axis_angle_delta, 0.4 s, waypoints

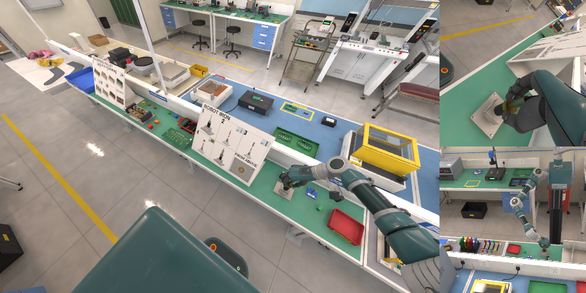R 523 -86 92, 0 0 -100, -27 96 0, 20, tips 16 29 124, 24 64 125, 6 65 125, -10 42 56, -22 41 51. Base. Camera 114 37 756, 49 34 -80, 56 -83 0

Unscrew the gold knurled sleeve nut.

position: 0.0 0.1 0.0; rotation: 0.00 0.00 1.00 52.5; gripper: 0.5; thumb: 0.0 1.7 -0.5; index: -0.1 -0.8 -0.2; middle: 0.0 -0.8 -0.3; ring: 0.0 0.0 0.0; little: 0.1 -0.1 0.0
base: 0.0 -0.1 0.0
